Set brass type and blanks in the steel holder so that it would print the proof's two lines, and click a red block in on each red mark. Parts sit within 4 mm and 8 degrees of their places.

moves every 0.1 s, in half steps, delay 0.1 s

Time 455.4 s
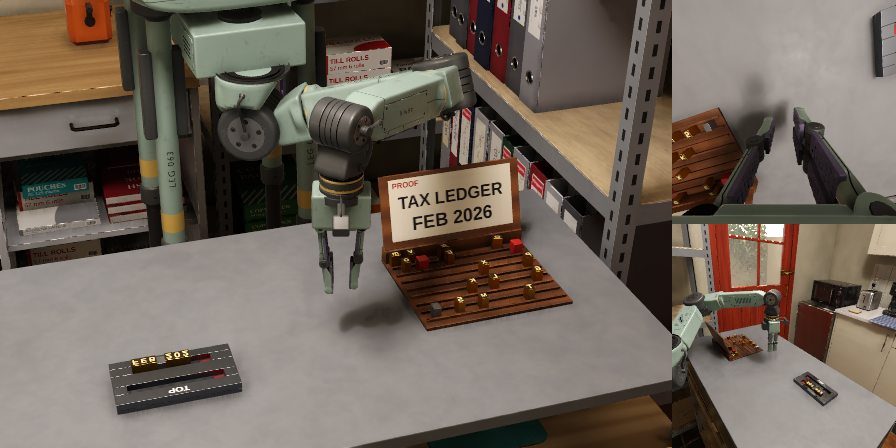C531 R505724590500600498400500495023e546681670

R593498538500428500500
R595498539500428500500
R592500540502430501500
R596502542502428501500
R597502540500430500500
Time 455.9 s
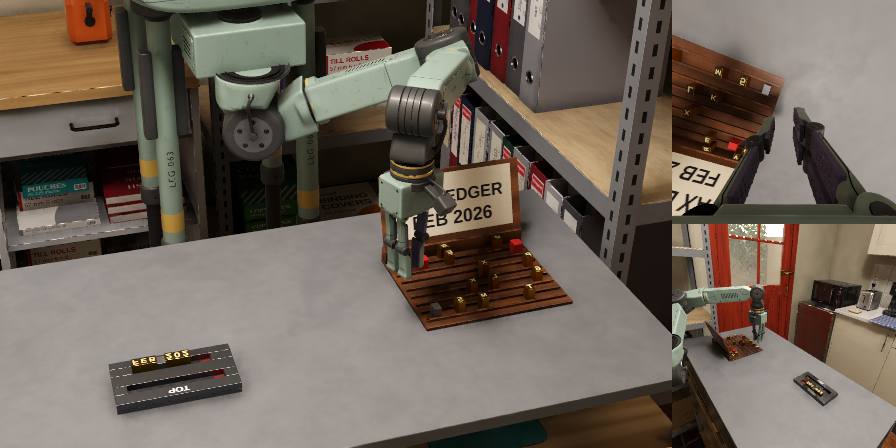C531 R531724601500600499426499433023e548678689

R602502543500428500500
R600504542502432501500
R602508543503432499500
R604512544501434498500
R600514542501440498500
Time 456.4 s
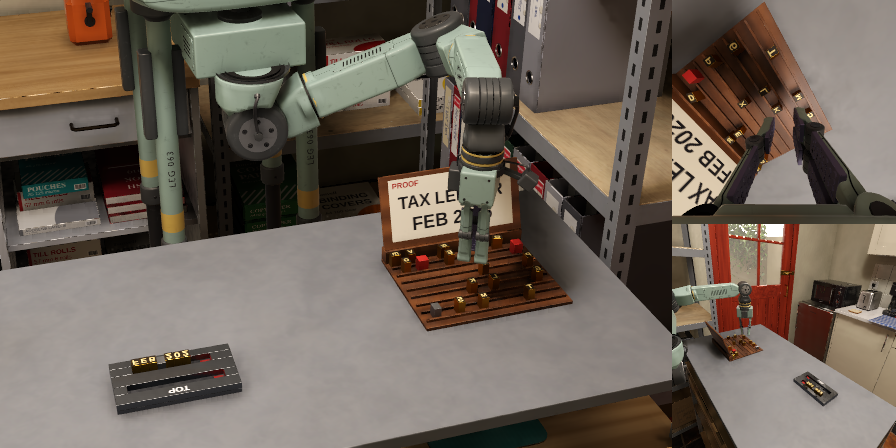C531 R555725611499600499475499403023e547677701

R594518541500448500500e504514518
R580524533500458500500
R555530524501470498500
R530532512501480498500
R513528505
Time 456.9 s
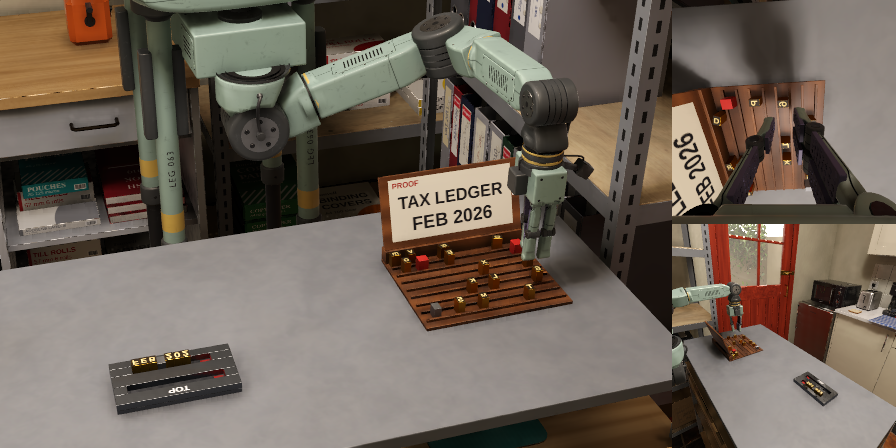C531 R579730622499600500524500403023e548680706

R503522502
R500512500
hold
hold
hold
hold
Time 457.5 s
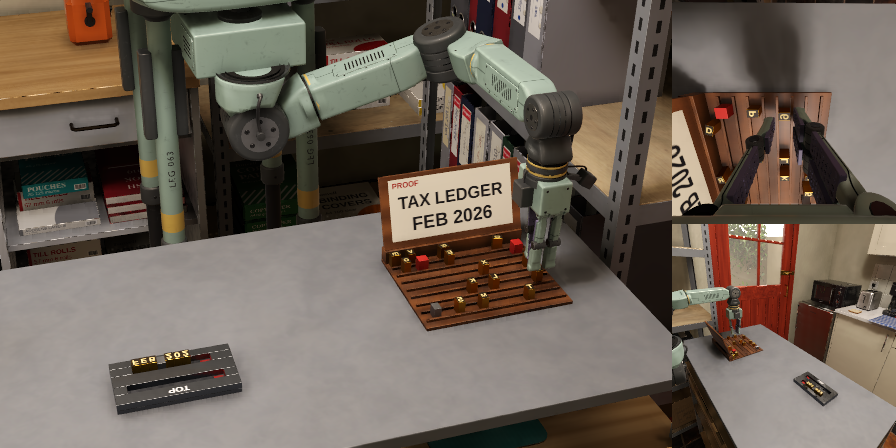C531 R582736623500600500530500404023e548682707

R498502499
R500506500
R500510500
R500510500
R500510500
R500510500
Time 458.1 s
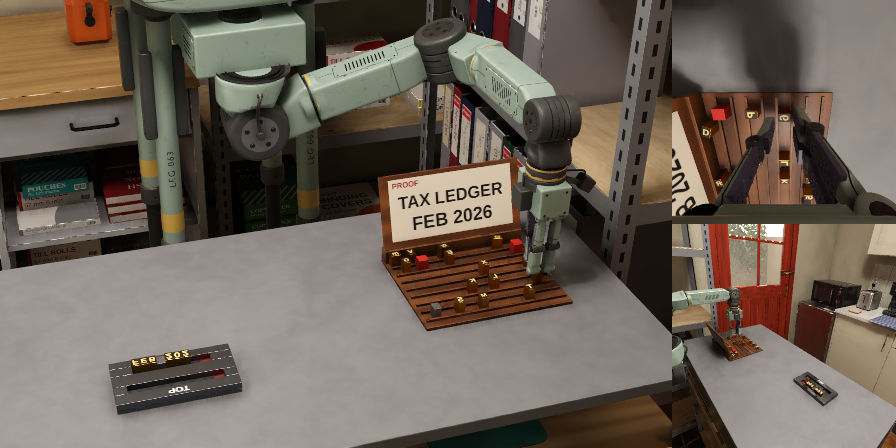C531 R582737623500600500529500404023e549682707

R500510500
R500512500
R500510500
R500508500
hold
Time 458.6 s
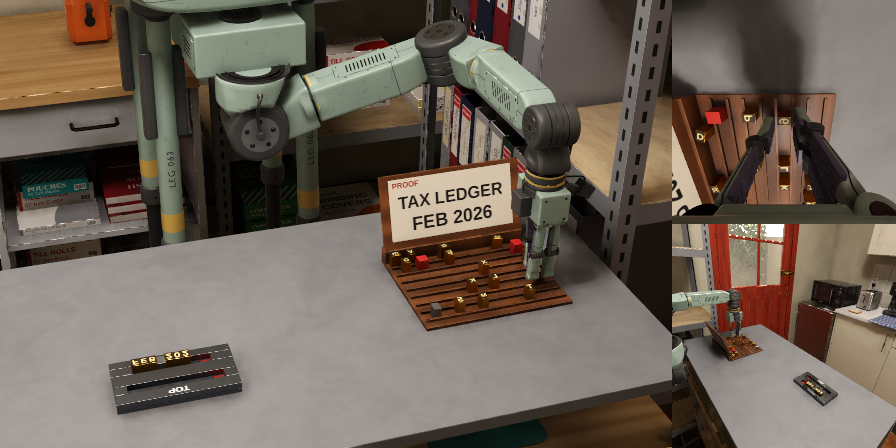C531 R582740623500600500529500404023e549683707

R500502500
R500500500500502500489
hold
R500500500500500500500
hold
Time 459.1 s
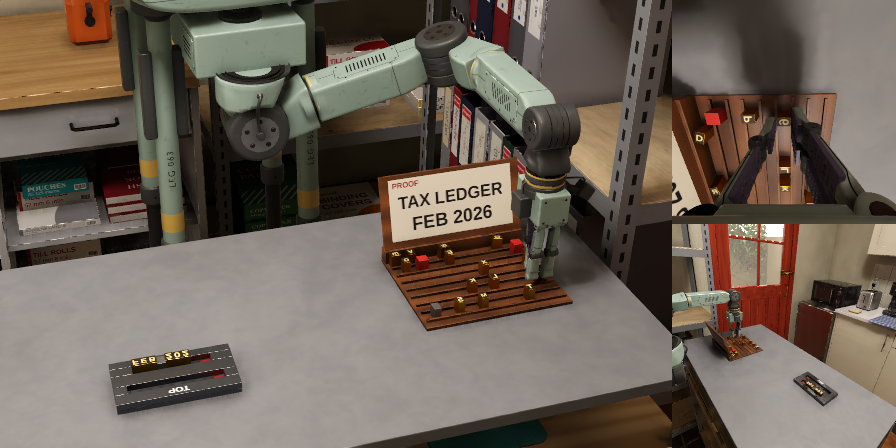C531 R582740623500600500529500404019e549684707

hold
hold
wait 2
R500482500
R500464500
R493450496500506500500
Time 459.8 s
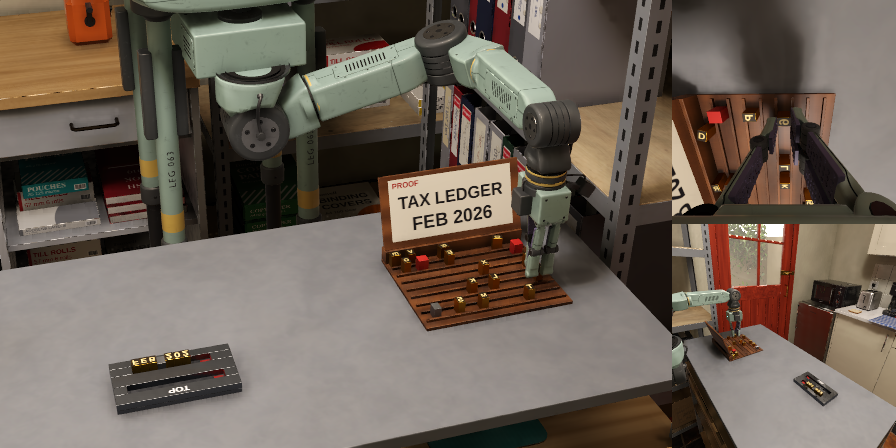C531 R582738623500600500529500404016e549683707

R482448492500514500500
R458456481500526500500
R433466472500538500500
R415474464500548500500
R406480459500554500500
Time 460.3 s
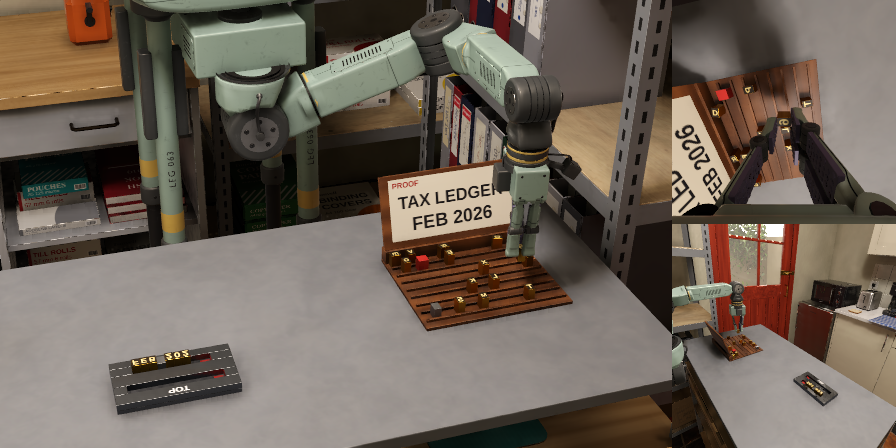C531 R571727618500600500507500400016e547678705

R401484456502560501500
R402488457502564501500
R402490457499568502500
R405492461499568502500
R407492462500568500500e504512452
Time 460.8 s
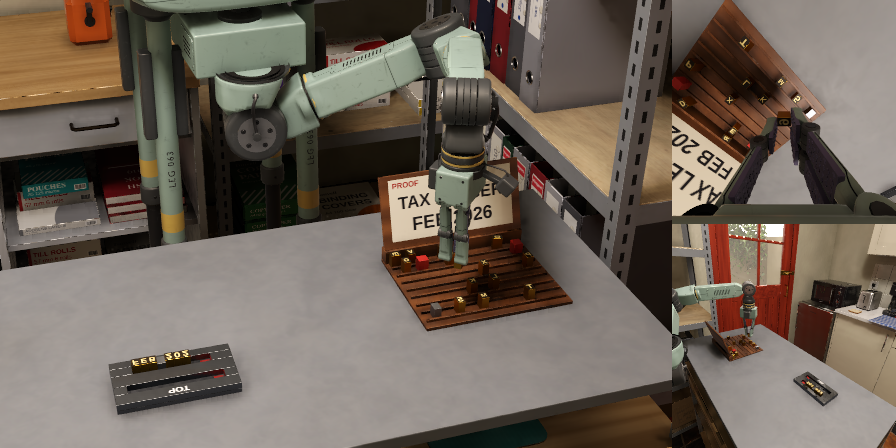C531 R547723608501600500456500410016e547676697

R408494460500570500500
R410496459502568501500
R411498462502568501500
R411498462499568502500
R411498462499570502500
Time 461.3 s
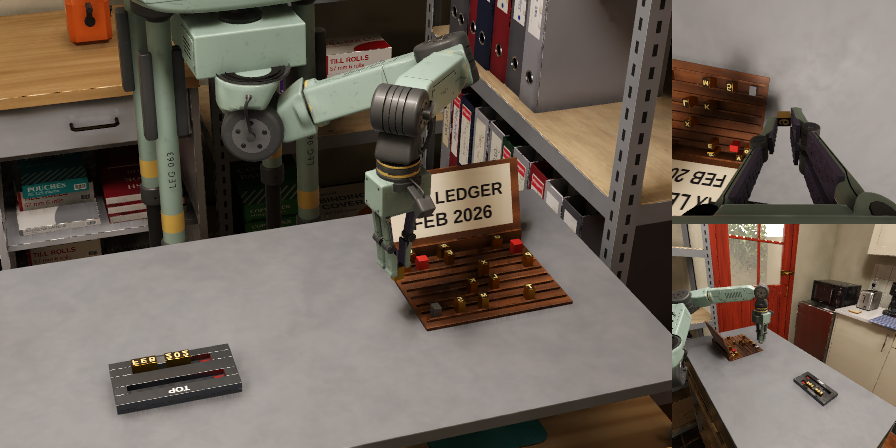C531 R521722597501600501409501459016e547678682

R413500463499568502500
R411502462500570500500
R411502462500568500500
R409502461500568500500
R409502461499568502500
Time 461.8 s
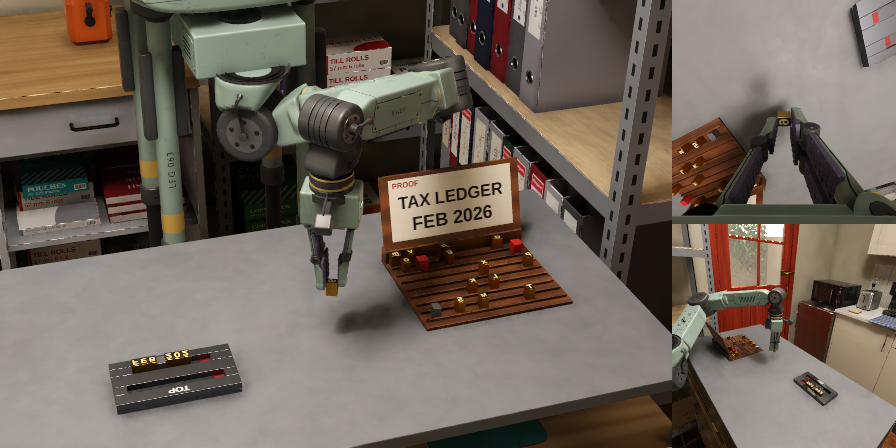C531 R497722586501600501402501522016e543681663

R408504460499568502500
R404508458499566502500
R401510456500566500500
R402512457500562500500
R403514460499560502500
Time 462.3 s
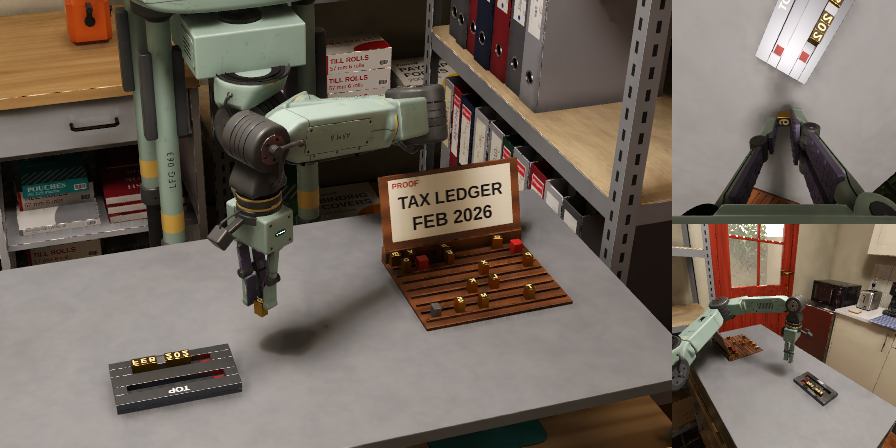C531 R474724576500600501429500570016e532683642

R416518465499550502500
R428522469499542502500
R446524477498530499500
R463524484498522499500
R482520492499510502500
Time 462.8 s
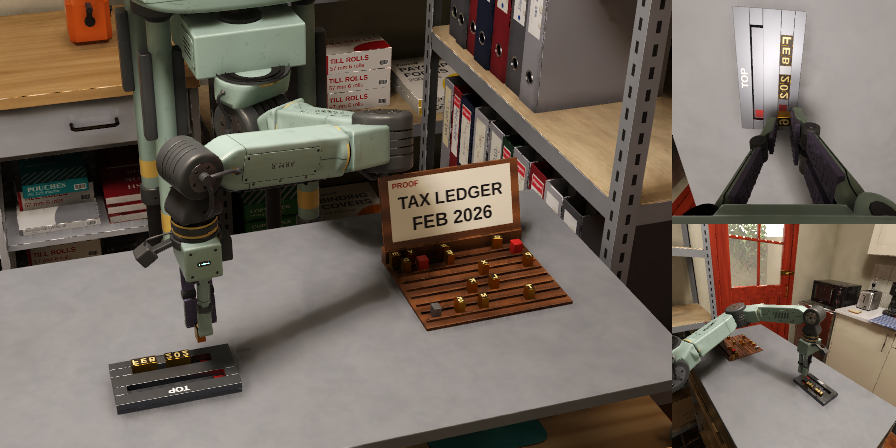C531 R452729567501600500468500595016e518687626

R493518496499504502500
R500510500
R502504501
R502500501500500500500
hold
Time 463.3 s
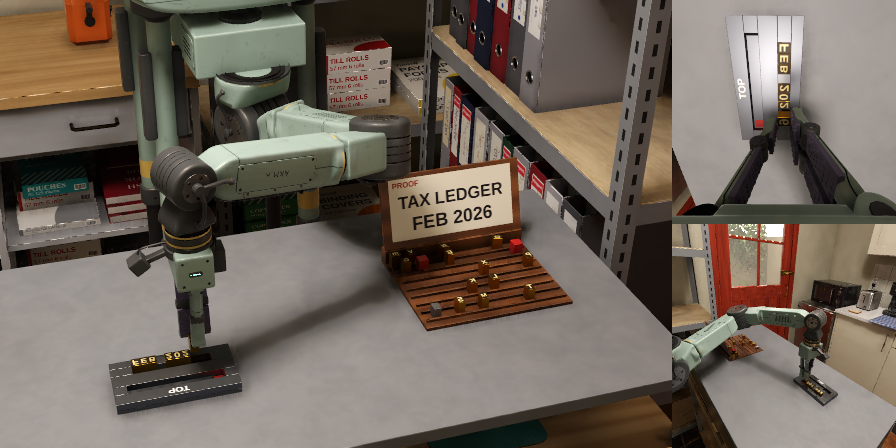C531 R451733566500600500471500596016e517689625

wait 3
R500500500
R499504502497500498500
R499508502494500499500
R499510502494500499500
R499510502494500499500
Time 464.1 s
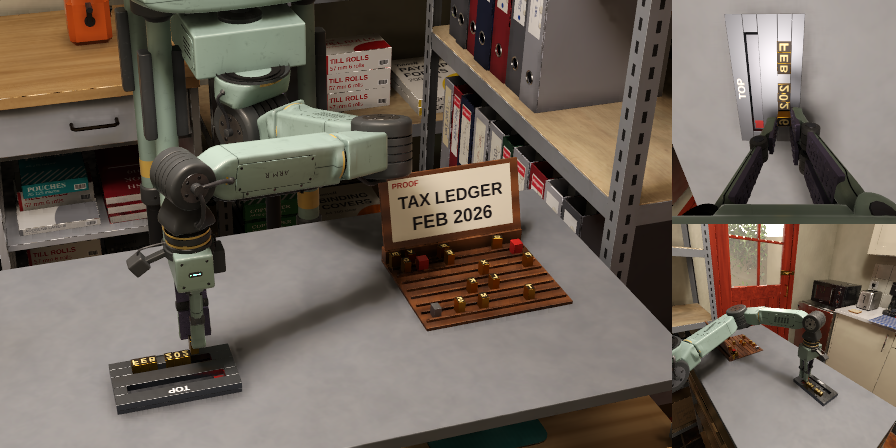C531 R451734567501600497471503596016e518689625

R499510502494500499500
R500510500
R502510501498500499500
R502510501
R500510500
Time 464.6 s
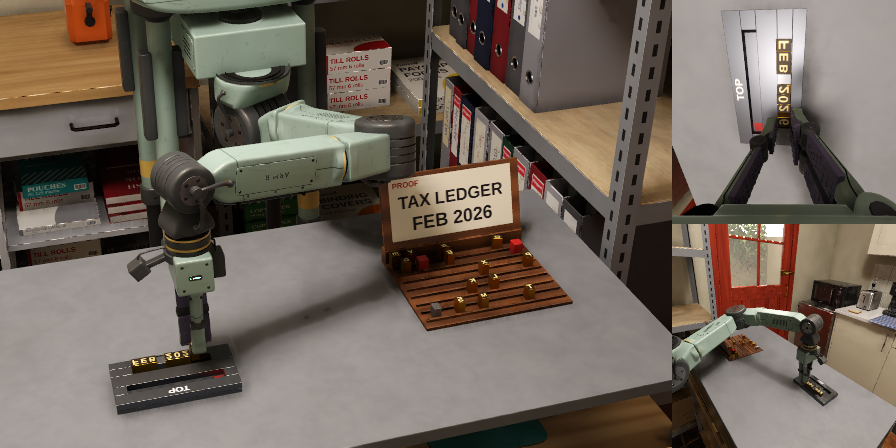C531 R451737567502600493471507595016e519689626

R500510500502500501500
R500510500503500502500
R498510499504500500500
R498508499504500500500
R498506499503500502500
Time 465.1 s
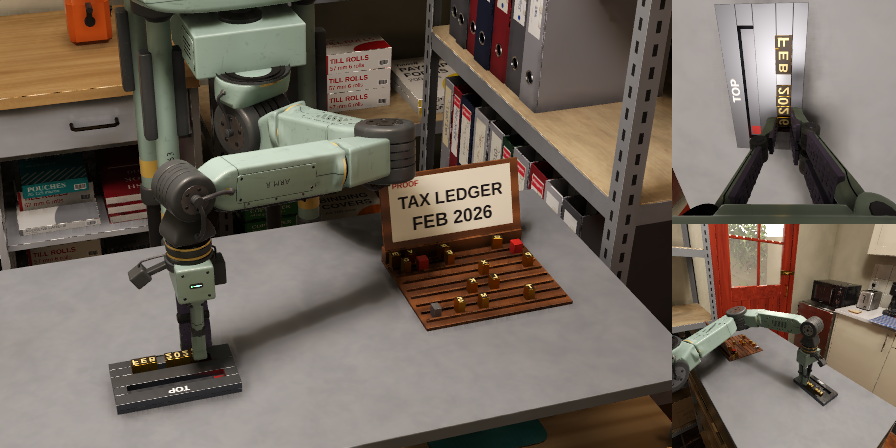C531 R451739567502600496471505596016e519691626

hold
hold
R497500501500500500510
R497500501500500500506
R500500500
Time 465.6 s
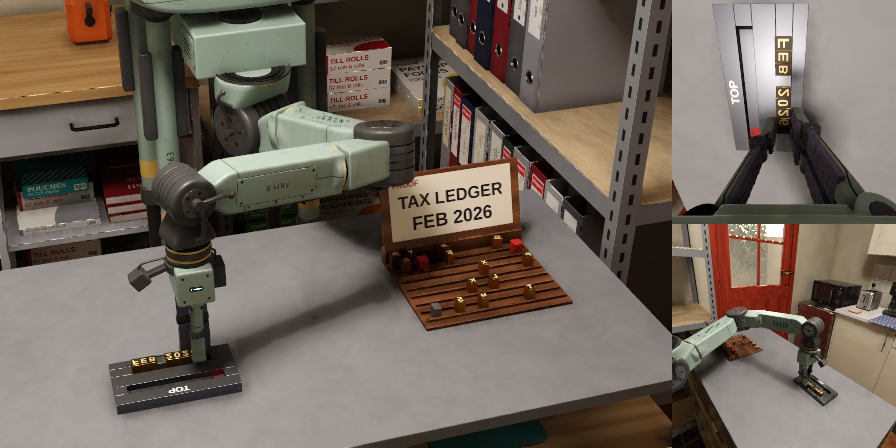C531 R450740567501600497471503596020e519692625

hold
hold
hold
R502482501500498500500
R506464506500492500500
R524456518500476500500e515482518
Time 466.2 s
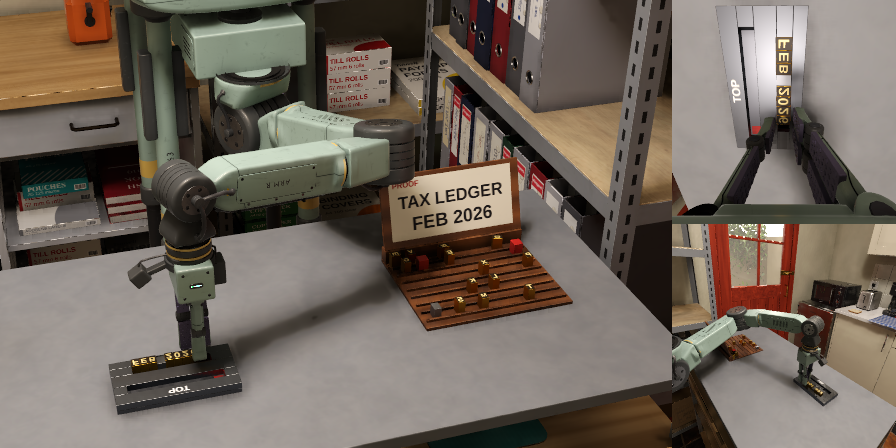C531 R451737567501600497470504595022e519691625

R546460532500458500500
R565466548501442503500
R575472555501432503500
R576480556501428503500
R571486553501426503500
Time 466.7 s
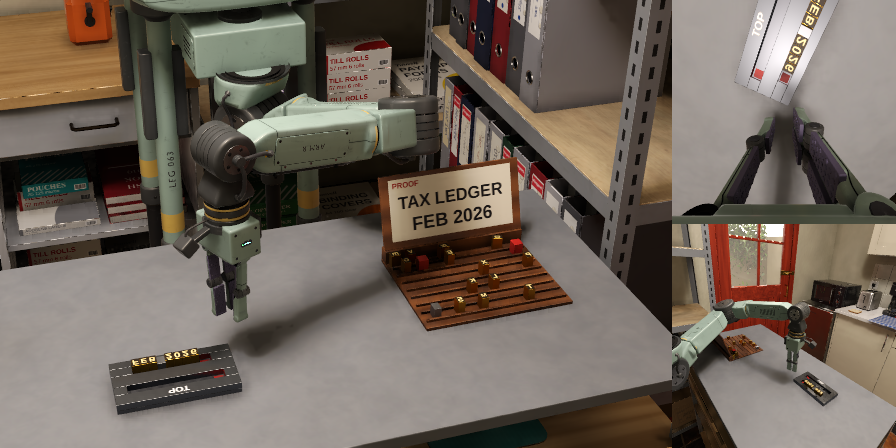C531 R465728578501600497430503571022e529685637

R570490550502426501500
R567490549502428501500
R565492548502426501500
R563494547501428503500
R563496547501426503500
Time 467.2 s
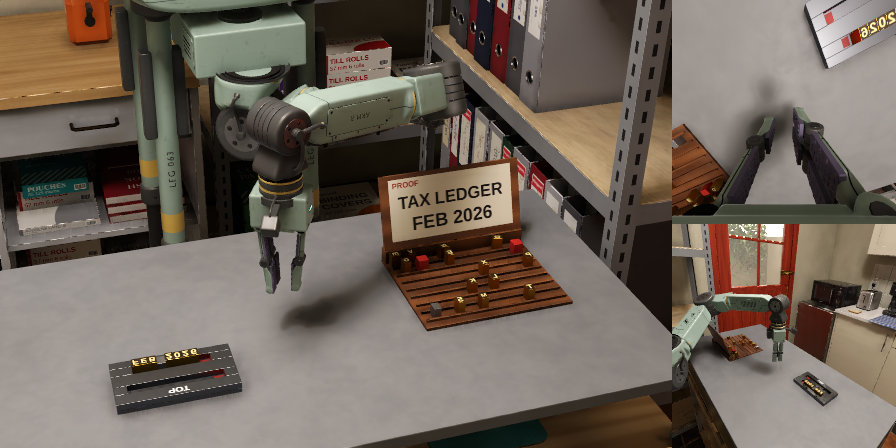C531 R483725591501600497401501511022e540680657

R562496546502428501500
R560496545502430501500
R562496546502428501500
R562498546502428501500e508488576
R562500546502426501500e508496576
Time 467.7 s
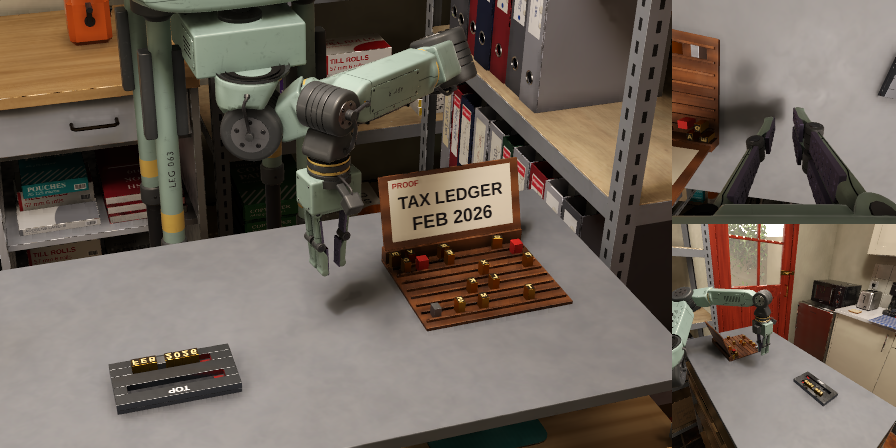C531 R500724603501600498415500447022e545675679

R563502547502428501500e513518567
R565502548502428501500e511518568
R567504549502428501500e500504573
R569504550500428500500e490490579
R571508553500428500500e486490579
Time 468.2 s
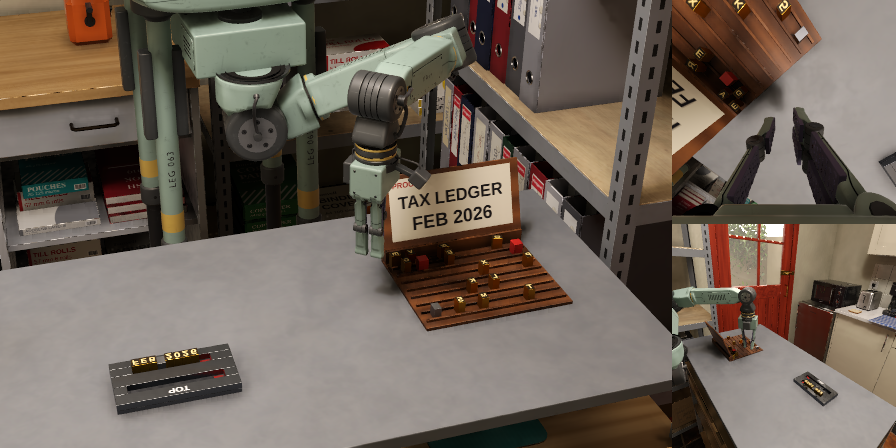C531 R517725616500600499467499406022e547677699

R575512555502428501500e483492575
R571518553502434501500e483498568
R565524548503444499500
R547530535501458498500
R528534520501472498500
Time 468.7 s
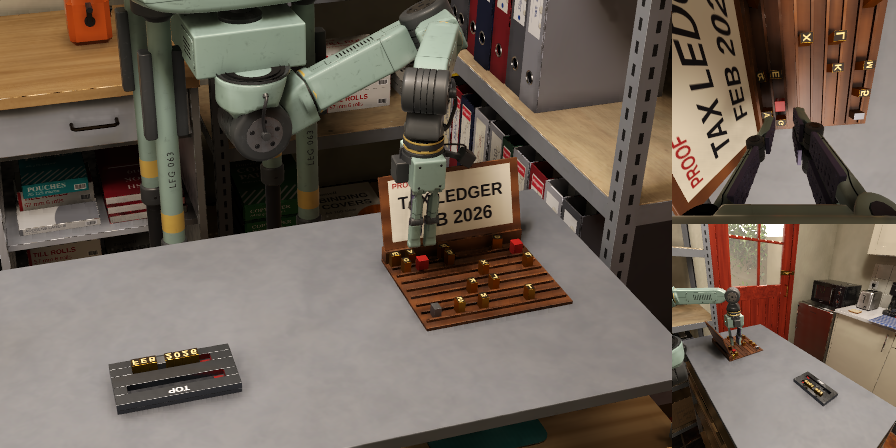C531 R536730630500600500526500404022e543676719

R511530509500488500500
R503522502500496500500
hold
R500504500
R500500500
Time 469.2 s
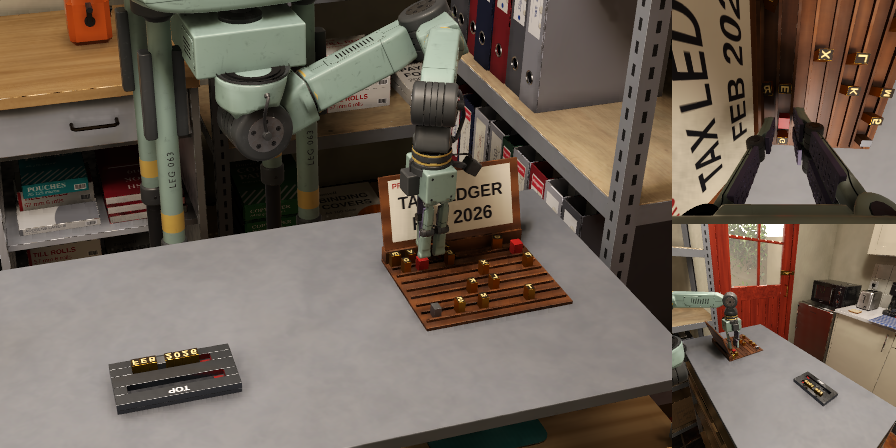C531 R538735632500600500535500406022e543678722

hold
hold
R498502499500504500500
R498506499500510500500
R498510499500512500500
R498512499
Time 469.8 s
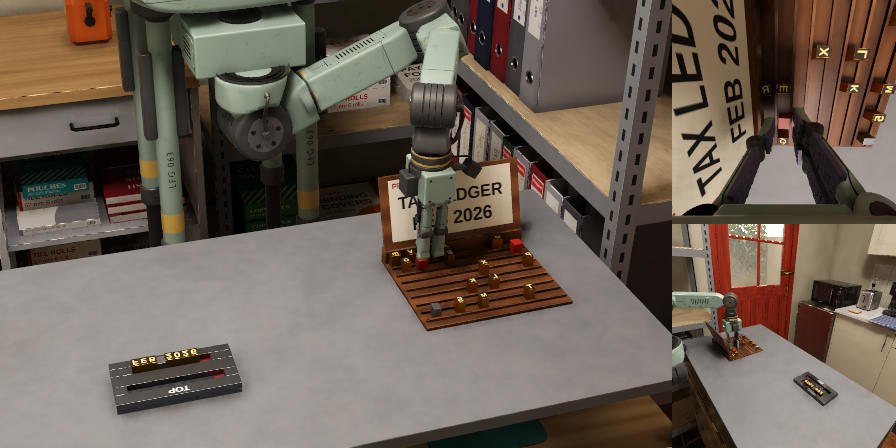C531 R538736632500600500531500405022e543678722

R498512499
R500512500
R500512500
R500510500
R500510500
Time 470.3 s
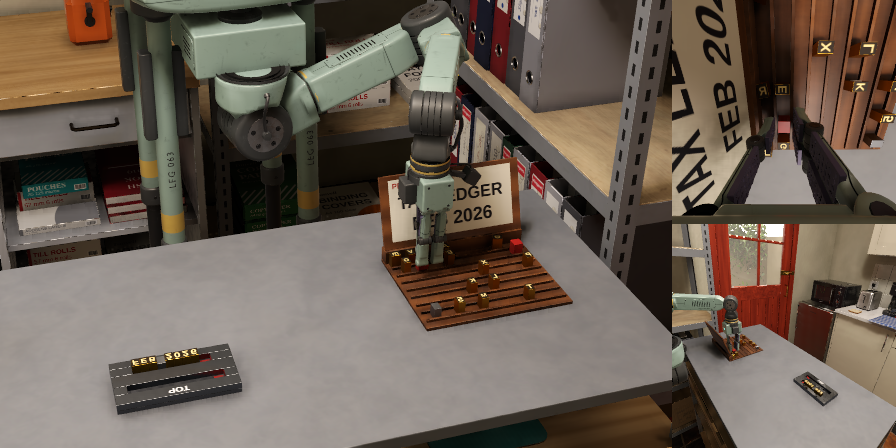C531 R538739631500600500529500404022e544680722

R500508500
hold
hold
R500500500500500500487
hold
hold
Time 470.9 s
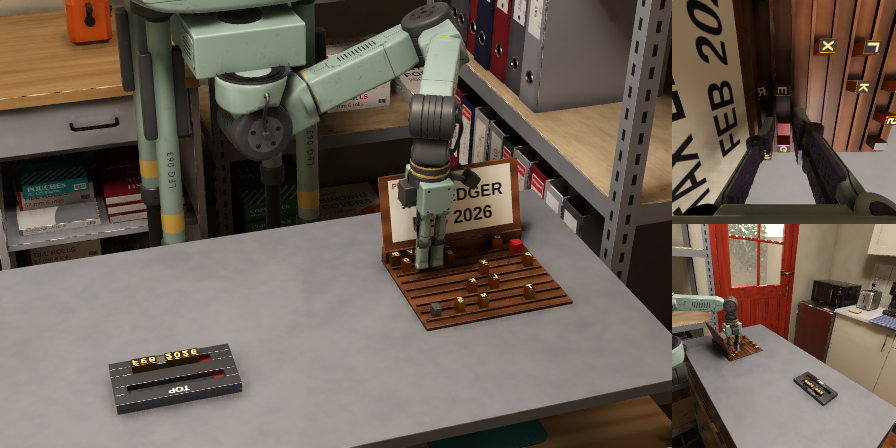C531 R538741631500600500529500404022e544680722

hold
hold
R500500500500500500493
hold
hold
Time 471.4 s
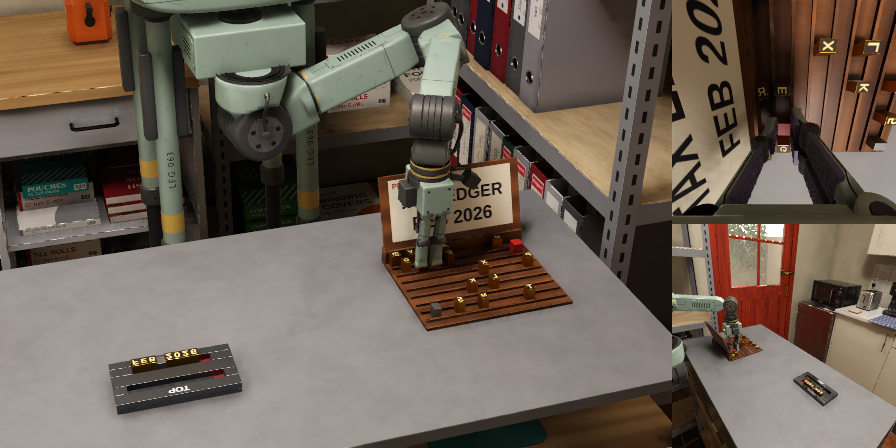C531 R538741631500600500529500404015e544680722

R500484500
R500468500
R500458496
R504456489
R509466471
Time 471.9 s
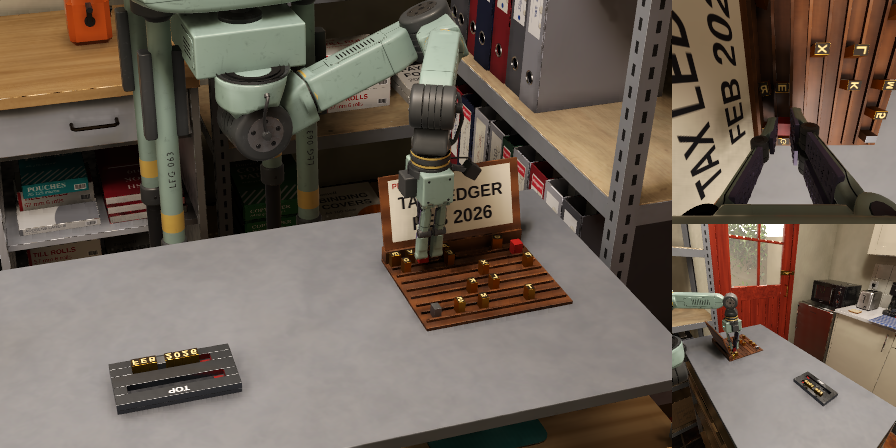C531 R538735631500600500529500404015e543678721

R514482455e514498455
R514498455500498500500e521518454
R510508465e523534463
R505514482e516530479
R501514494
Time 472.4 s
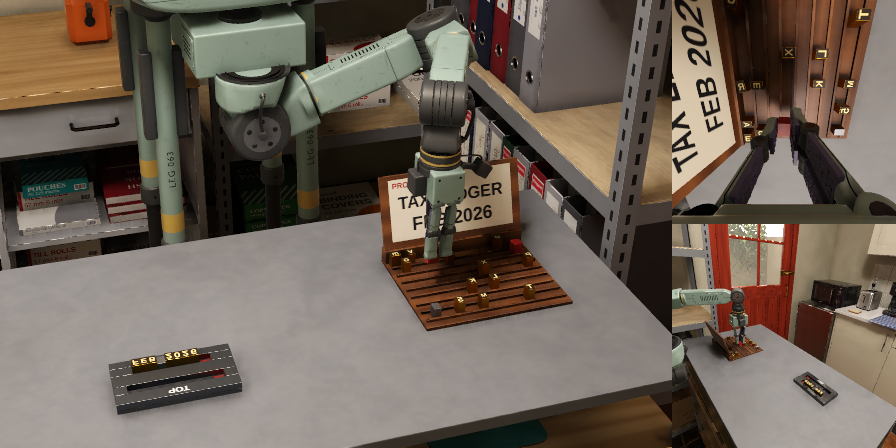C531 R541731622499600500530500405015e547680711

hold
R500504500
hold
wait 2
R500502500
R500506500
